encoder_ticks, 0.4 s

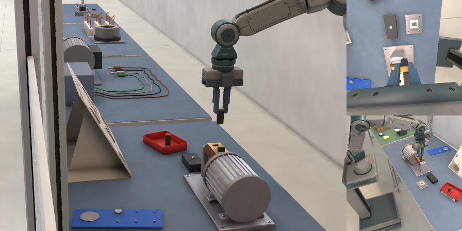R joints 59 34 55 96 -30 66 -97, 540 -178 1067, 0 0 -100, -98 -19 0, 17. Torso joints 551. Base. Camera 809 1425 1570, -8 -95 -31, -100 7 3
2722,2439,2676,3140,1704,2798,947,17,551,0,0,2048

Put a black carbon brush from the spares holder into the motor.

2659,2447,2684,3148,1692,2790,1024,0,551,0,0,2048
